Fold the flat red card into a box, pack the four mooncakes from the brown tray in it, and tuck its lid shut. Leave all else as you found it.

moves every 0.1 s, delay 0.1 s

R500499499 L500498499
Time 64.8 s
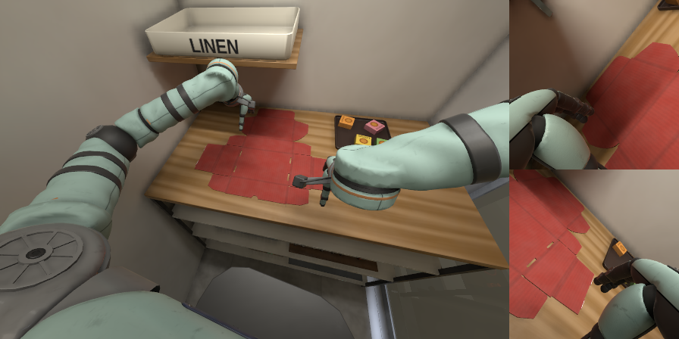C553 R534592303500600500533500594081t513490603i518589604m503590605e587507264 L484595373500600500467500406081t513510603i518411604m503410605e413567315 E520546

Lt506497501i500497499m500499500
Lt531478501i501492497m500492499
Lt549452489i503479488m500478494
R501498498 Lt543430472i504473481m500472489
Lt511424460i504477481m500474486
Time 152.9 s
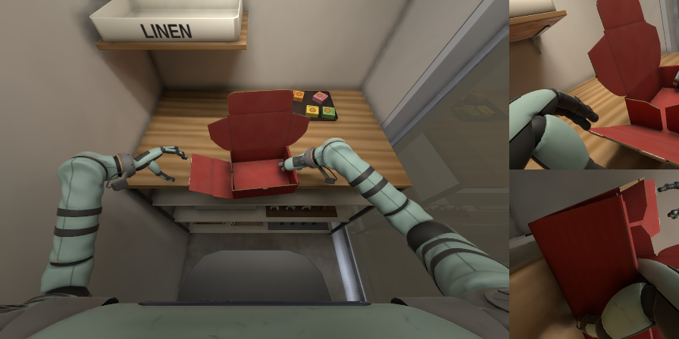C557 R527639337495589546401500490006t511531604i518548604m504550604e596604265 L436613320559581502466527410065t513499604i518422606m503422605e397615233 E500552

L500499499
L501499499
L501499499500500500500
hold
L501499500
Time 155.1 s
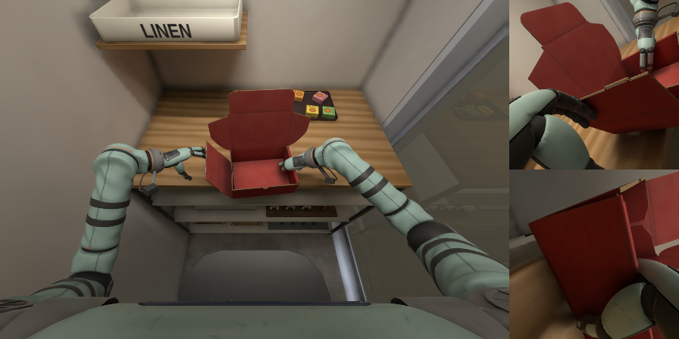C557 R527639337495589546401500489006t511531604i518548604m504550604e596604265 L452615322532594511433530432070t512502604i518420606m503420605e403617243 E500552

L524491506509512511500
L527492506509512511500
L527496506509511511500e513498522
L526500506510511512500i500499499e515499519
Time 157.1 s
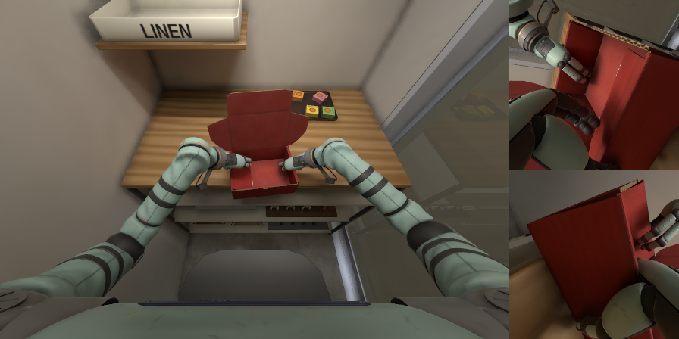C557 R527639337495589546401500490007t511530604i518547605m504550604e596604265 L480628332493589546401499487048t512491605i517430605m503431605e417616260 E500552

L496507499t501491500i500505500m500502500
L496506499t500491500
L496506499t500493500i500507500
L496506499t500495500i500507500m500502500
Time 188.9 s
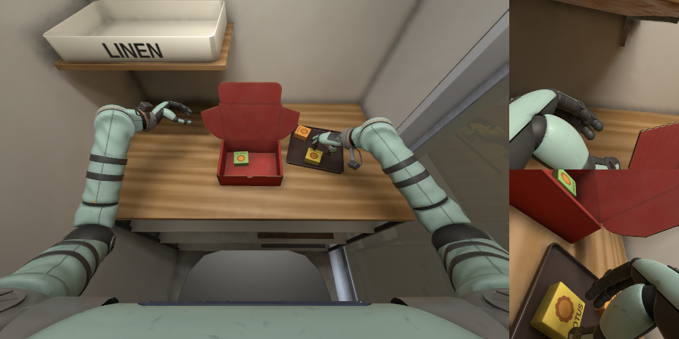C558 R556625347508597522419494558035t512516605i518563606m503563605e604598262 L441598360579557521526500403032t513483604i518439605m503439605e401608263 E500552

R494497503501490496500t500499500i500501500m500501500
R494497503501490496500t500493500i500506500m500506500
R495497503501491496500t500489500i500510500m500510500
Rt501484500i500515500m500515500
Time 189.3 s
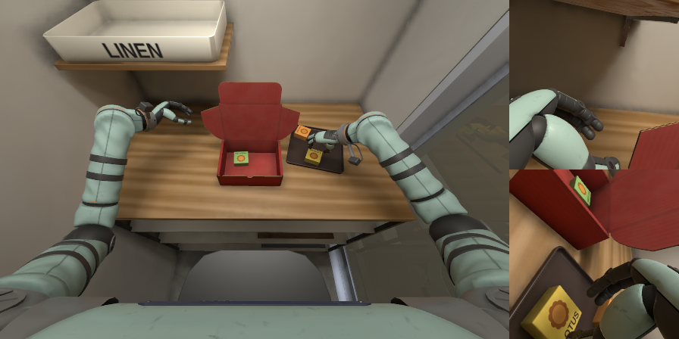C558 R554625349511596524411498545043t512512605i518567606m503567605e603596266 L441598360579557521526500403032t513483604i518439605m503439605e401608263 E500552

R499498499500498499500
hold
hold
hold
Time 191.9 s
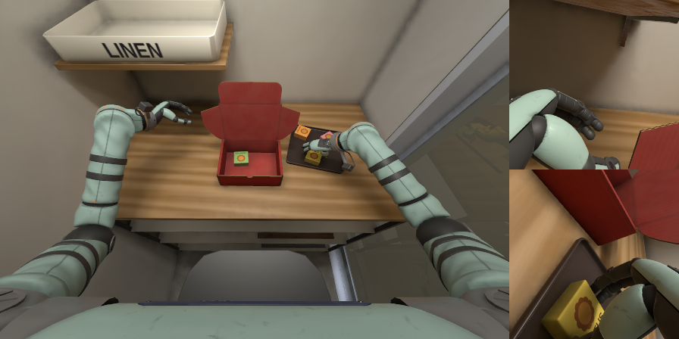C558 R553636350512596525408501540055t513504605i518573606m503570606e599601265 L441598360579557521526500403032t513483604i518439605m503439605e401608263 E500552

Rt500498500i500497500
Ri500497500
Ri500497500
Rt500498500i500496500
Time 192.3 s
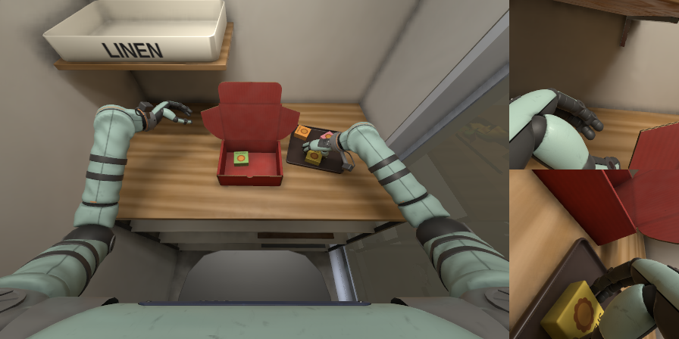C558 R553636350512596525408501540057t513501605i518569606m503571606e599601265 L441598360579557521526500403032t513483604i518439605m503439605e401608263 E500552

Ri500495500
Ri500500499
Rt500505500i500498499m500498499
Rt501510500i500497499m500496499
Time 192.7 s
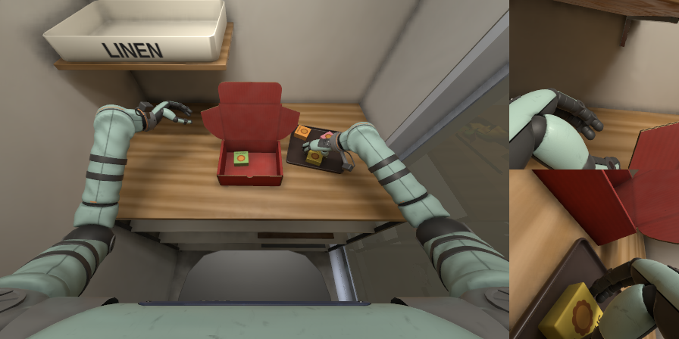C558 R553636350512596525408501540057t512499605i518566606m503571606e599601265 L441598360579557521526500403032t513483604i518439605m503439605e401608263 E500552

Rt501512500i500494499
Rt500509501
Rt500510500i500490499m500496500
hold
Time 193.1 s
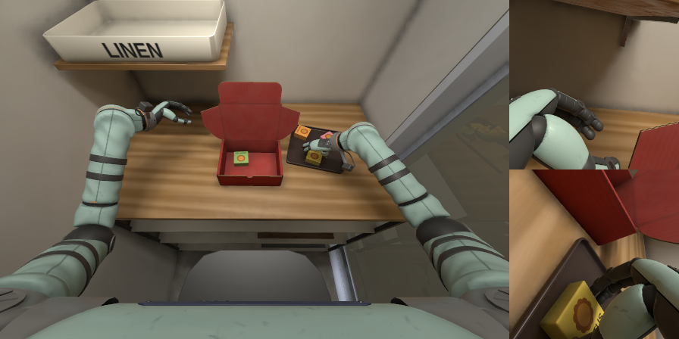C558 R553636350512596525408501540052t513503605i518567605m503569605e599601265 L441598360579557521526500403032t513483604i518439605m503439605e401608263 E500552

hold
hold
hold
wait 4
R500485498
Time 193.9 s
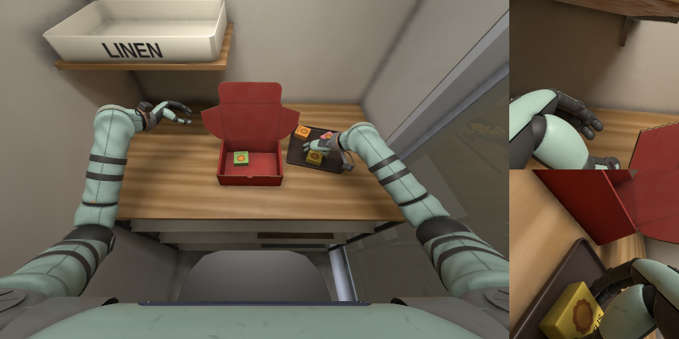C558 R553636350512596525408501540052t512502605i518566605m503567605e599601265 L441598360579557521526500403032t513483604i518439605m503439605e401608263 E500552

R499472498500499500500
R496464498500497500500
R491461496500496500500
R480469485500494500500
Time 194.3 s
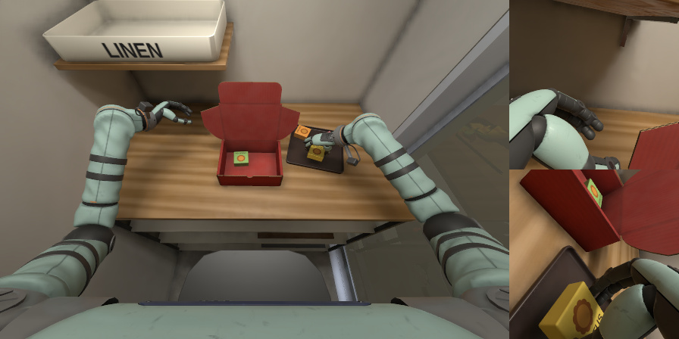C558 R553626349511596526408501538052t512502605i518566605m503567605e602596268 L441598360579557521526500403032t513483604i518439605m503439605e401608263 E500552

R470479474500493500500
R465484471500493501500
R462487473500493501500e491504506
R458492481500493500500e483506513
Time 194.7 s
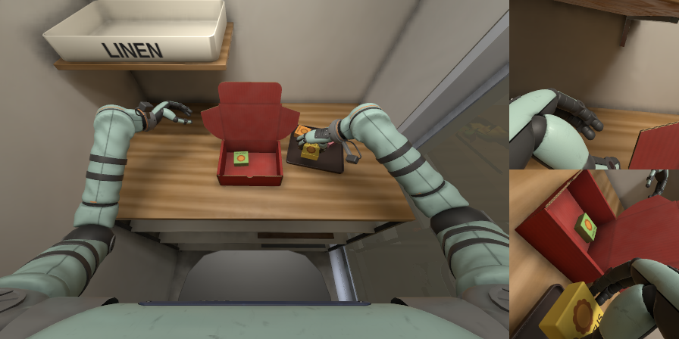C558 R541616340509596527404500529052t512502605i518566605m503567605e603593269 L441598360579557521525500403032t513483604i518439605m503439605e401608263 E500552

R453497489499493500500e476506519
R451499492499493501500e471506520
R452499493500493501500e470505519
R452498493500493500500e469504519
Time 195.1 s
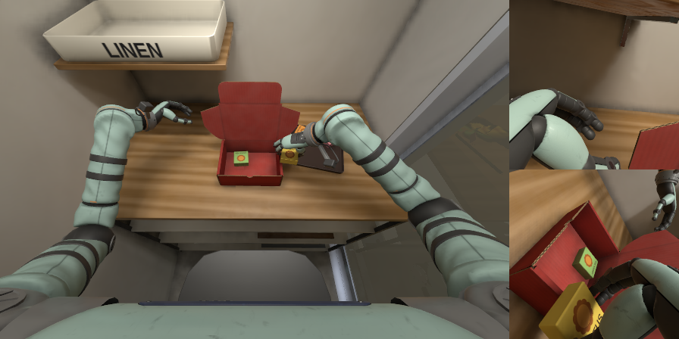C558 R521614334506596527402501519052t512502605i518566605m503567605e594596276 L441598360579557521526500403032t513483604i518439605m503439605e401608263 E500552

R453498492500493500500t502511500i499492499e467503518
R453498492501493501500e466502516
R453499493501493501500e464501514
R453502496500493500500e462500513
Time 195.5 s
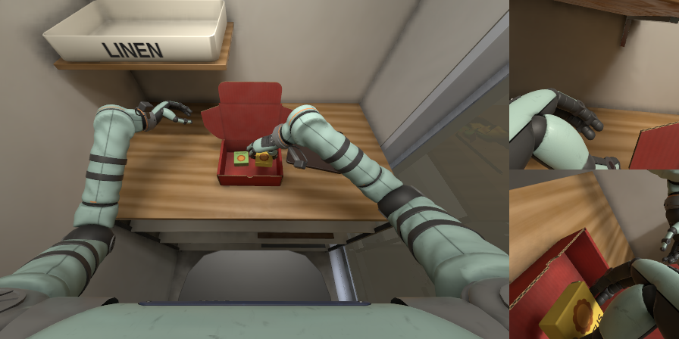C558 R500614332503596528400501509052t513502605i518566605m503567605e580597284 L441598360579557521526500403032t513483604i518439605m503439605e401608263 E500552

R458504500500494500500e464499511
R475502501500496501500
Rt499511500
R501498499
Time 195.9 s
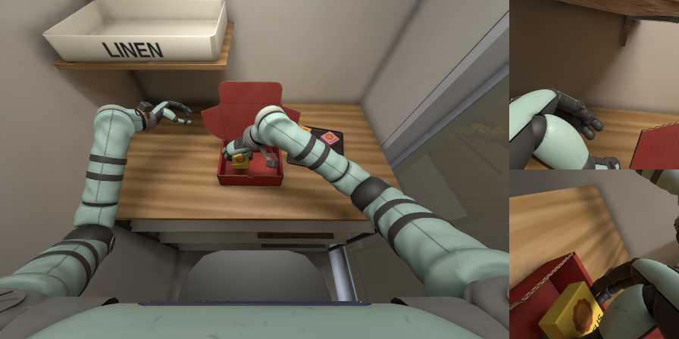C558 R483616331501596527400501500052t514502605i518566605m503567605e566597289 L442598360579557521526500403032t513483604i518439605m503439605e402608263 E500552

hold
hold
hold
R501499499
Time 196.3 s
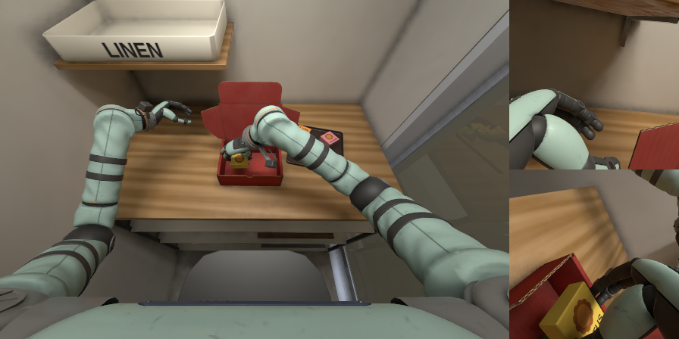C558 R482616331500596527400500500052t512502605i518566605m503567605e565597289 L441598360579557521526500403032t513483604i518439605m503439605e401608263 E500552

R502499499
hold
hold
hold
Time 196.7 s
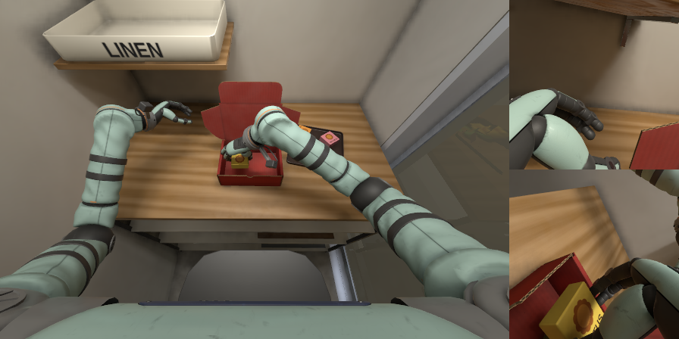C558 R483616331500596527400500500052t512502605i518566605m503567605e566597289 L441598360579557521526500403032t513483604i518439605m503439605e401608263 E500552

R501516499
R501533499
R501535499
R501532499
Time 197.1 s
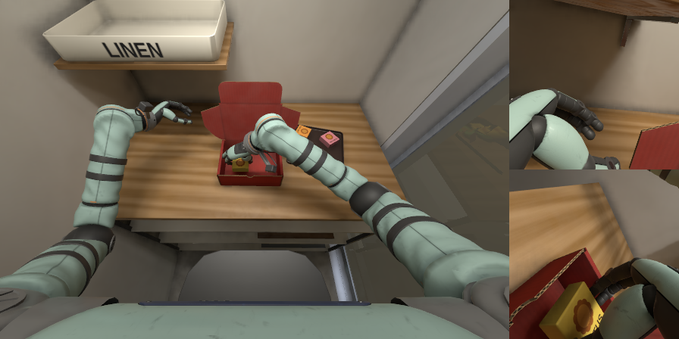C558 R483624331500596527400500500052t512502605i518566605m503567605e566600286 L441598360579557521526500403032t513483604i518439605m503439605e401608263 E500552

R501525499
R501517499
R501508499
Rt500508500i500494499
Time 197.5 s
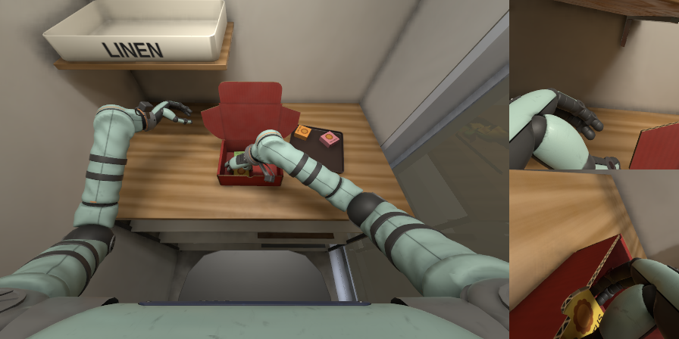C558 R483636331500596527400500500052t512502605i518566605m503567605e565604282 L441598360579557521526500403032t513483604i518439605m503439605e401608263 E500552

Rt500503500i500498500m500499500
Rt500499500i500501500m500501500
Rt500499500i500501500m500502500
Rt500498500i500502500m500502500
Rt500498500i500502500m500503500
Rt500495500i500508500m500507500
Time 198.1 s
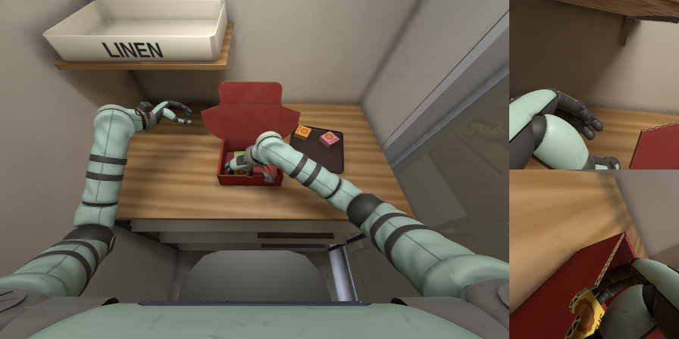C558 R483636331500596527400500500056t512500604i518568605m503569605e565605281 L441598360579557521526500403032t513483604i518439605m503439605e401608263 E500552

Ri500511500m500510500
Rt501499500
Rt501502500
Rt501504500
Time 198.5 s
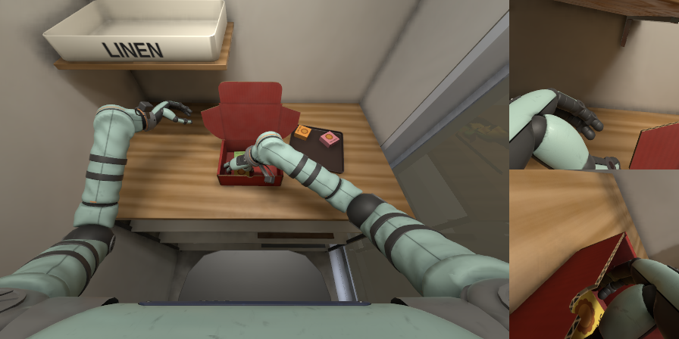C558 R483636331500596527400500500070t512496604i518578605m503578605e565605281 L441598360579557521526500403032t513483604i518439605m503439605e401608263 E500552

hold
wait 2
R500476497
R502454496e503487513
R511451494500501500500e509485512
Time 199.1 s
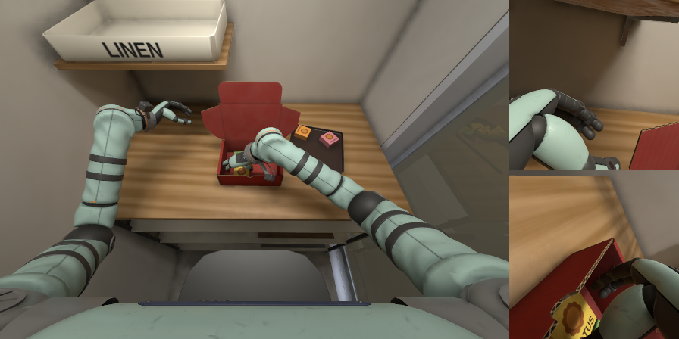C558 R483629331500596528400500500067t513500604i518579605m503579605e566603283 L441598360579557521526500403032t513483604i518439605m503439605e401608263 E500552

R521458494500502500500t500499500e518486509
R536474499500507500500e528491500
R548490504500512500500i500501500m500501500e535498490
R552496506500514500500e536500485
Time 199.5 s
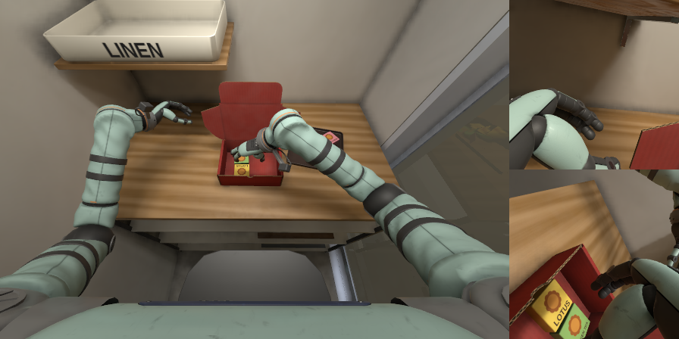C558 R495615330502596528400500508068t513499604i518579605m503579605e574598285 L441598360579557521525500403032t513483604i518439605m503439605e402608263 E500552

R552498507500514500500t500499500e534499483
R552498507500514500500m500501500e533497482
R552497507500514499500i500501500e531496482
R552497507500514499500e529495481
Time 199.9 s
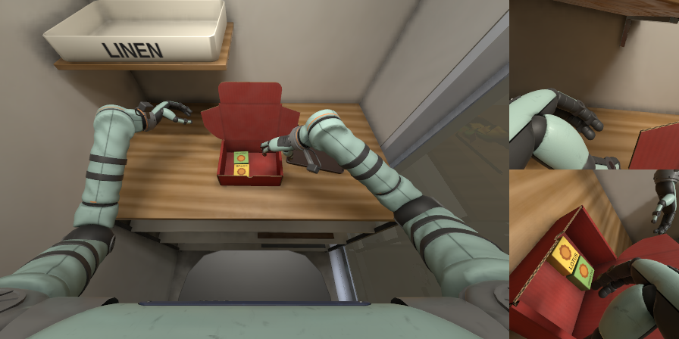C558 R517615333508596527404500529069t513498604i518580605m503580605e589598278 L441598360579557521525500403032t513483604i518439605m503439605e401608263 E500552

R551498508500514500500m500501500e526494481
R549501513500514500500e521495483
R547504518500514500500t500499500i500501500m500501500e515496487
R545506521500514499500e511497491
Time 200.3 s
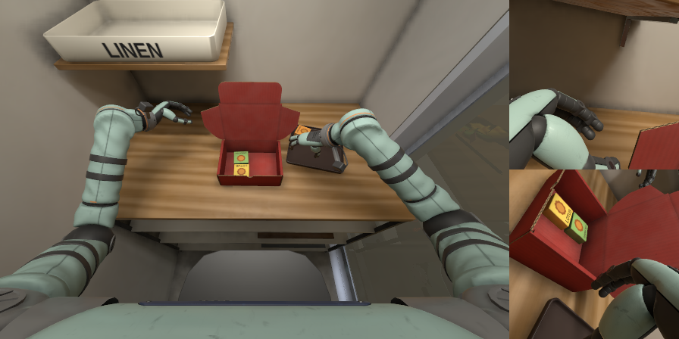C558 R540615339513596524413500549070t513498604i518581605m503581605e601596269 L441598360579557521525500403032t513483604i518439605m503439605e401608263 E500552

R544508523500514499500m500501500e507498494
R544508525500514499500e504498496
R543508526500514499500t500499500
R535508532501514500500
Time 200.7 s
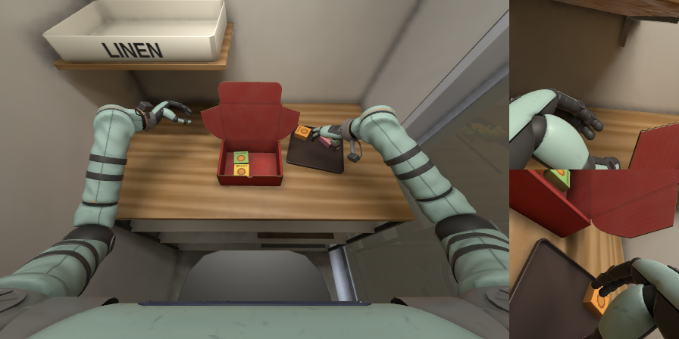C558 R560619350518596520425500566072t513497604i518582605m503582605e605595266 L441598360579557521526500403032t513483604i518439605m503439605e401608263 E500552

R527508539501514500500i500501500m500501500
R521508544501514499500
R517508543501513499500
R509504527501508499500
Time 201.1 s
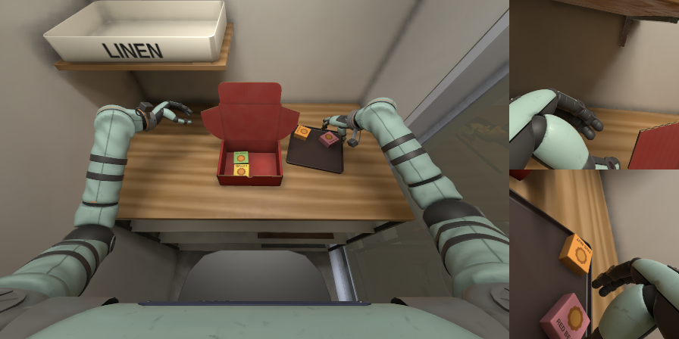C558 R572623367522596516440500580074t513496604i518583605m503582605e601593273 L441598360579557521526500403032t513483604i518439605m503439605e401608263 E500552

hold
hold
hold
hold
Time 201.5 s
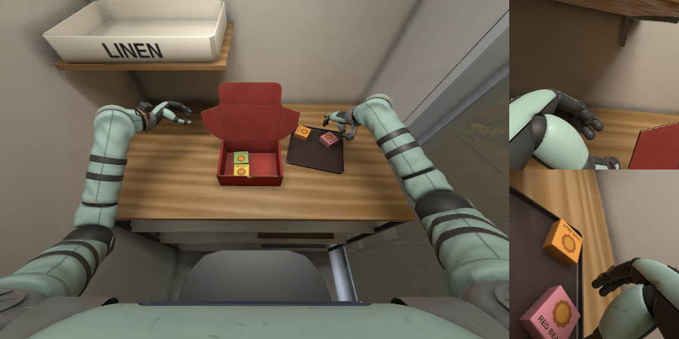C558 R573624371523596516444500583074t513496604i518583605m503582605e597592277 L441598360579557521526500403032t513483604i518439605m503439605e401608263 E500552

R499499500
R500504500500501500500
R501514500
R501522499500502500500
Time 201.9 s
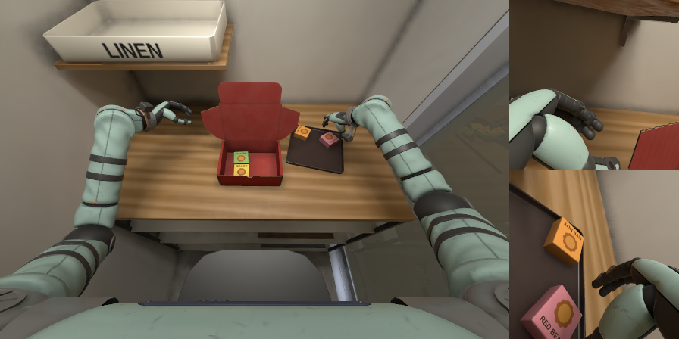C558 R574626372523596515445500583074t513496604i518583605m503582605e597592277 L441598360579557521526500403032t513483604i518439605m503439605e401608263 E500552

R501524499
R500517499
R500507499501501500500
hold
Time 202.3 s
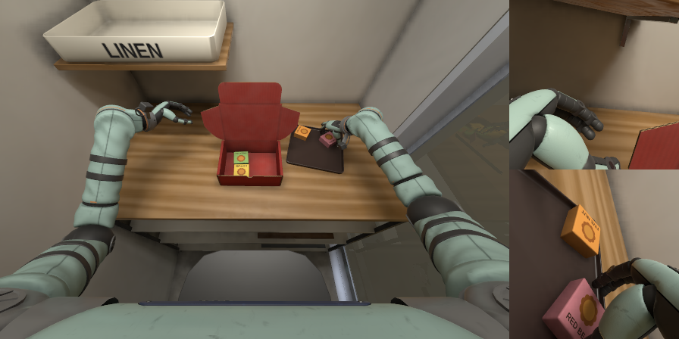C558 R574635372524596515446500584074t513496604i518583605m503582605e595595276 L441598360579557521526500403032t513483604i518439605m503439605e401608263 E500552

R500498499500500500500
Rt500506500i500494500m500495500
hold
Rt500506500i500494500m500495500
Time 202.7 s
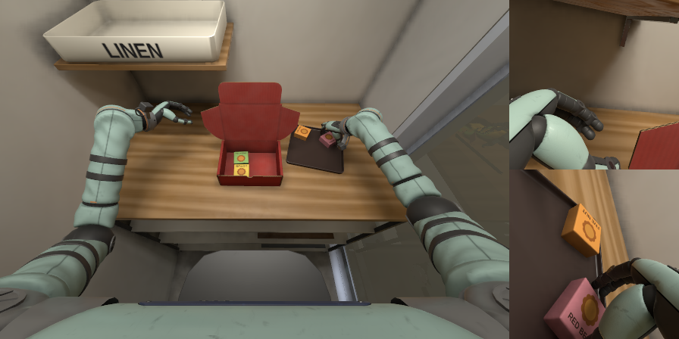C558 R574636372524596515447500585069t513499604i518580605m503580605e595596276 L441598360579557521526500403032t513483604i518439605m503439605e401608263 E500552

Rt500506500i500494500m500495500
Rt500506500i500494500m500495500
Rt500506500i500494500m500495500
Rt500505500i500494500m500495500
Rt500500501i500499500m500495500
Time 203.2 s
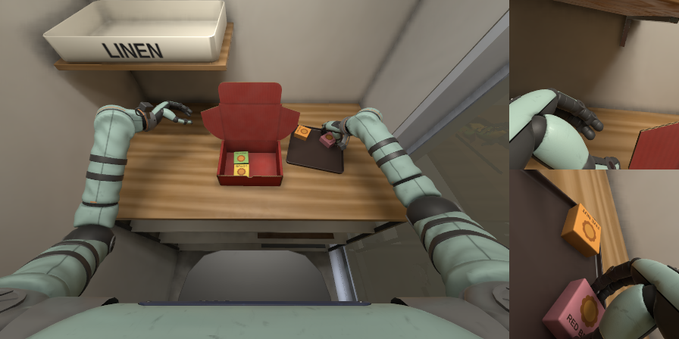C558 R574636372524596515447500585054t513506604i518572605m503573605e595596276 L441598360579557521526500403032t513483604i518439605m503439605e401608263 E500552

Rt500502500i500499500m500499500
Rt500508500i500497500
Rt501513499i500494500m500499500
Rt501513499i500492500m500497500
Rm500496499
Rm500495499
R500499499
Ri500491500
hold
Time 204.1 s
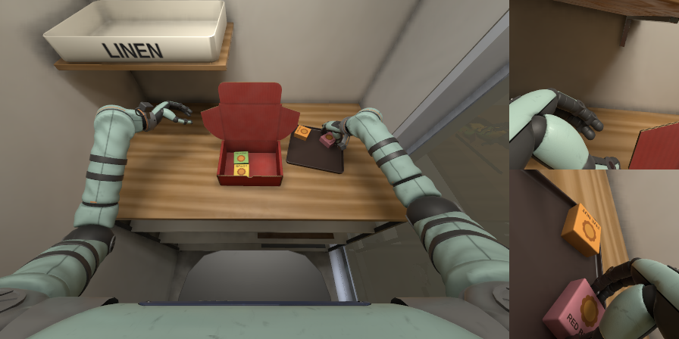C558 R574636372524596515447500585051t513508604i518571606m503572605e595596276 L441598360579557521526500403032t513483604i518439605m503439605e401608263 E500552

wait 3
R499499498
hold
hold
R500499499
hold
R500497499
R500485499
R499472497500499500500
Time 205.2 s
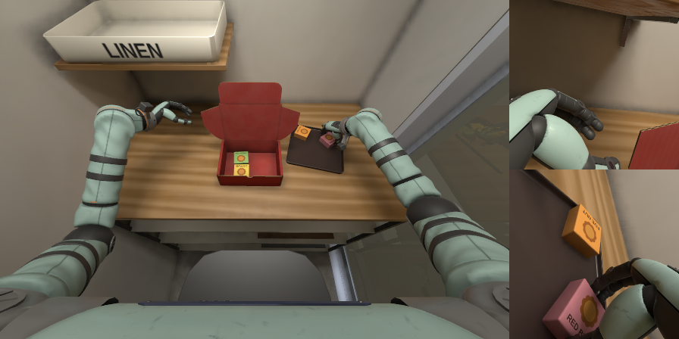C558 R574635372524596515447500585051t513508604i518571606m503572605e595596276 L441598360579557521526500403032t513483604i518439605m503439605e401608263 E500552

R493471483500494500500
R487475467500489500500
R485479457500486500500e519503477
R481482454500484500500
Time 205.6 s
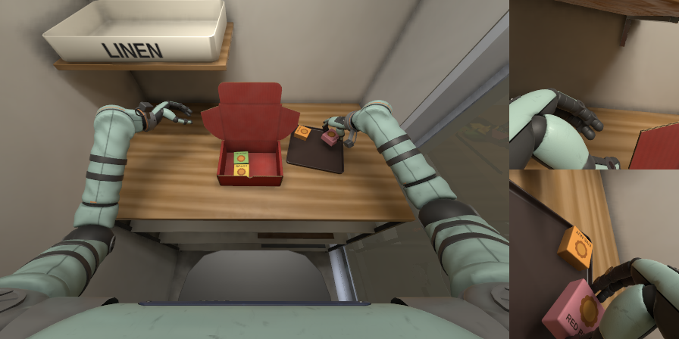C558 R571625365523596517440500580051t513508604i518571606m503572605e601594272 L441598360579557521525500403032t513483604i518439605m503439605e401608263 E500552

R470485461499483500500
R460488469499482500500
R455490473499482501500
R453490474499483501500
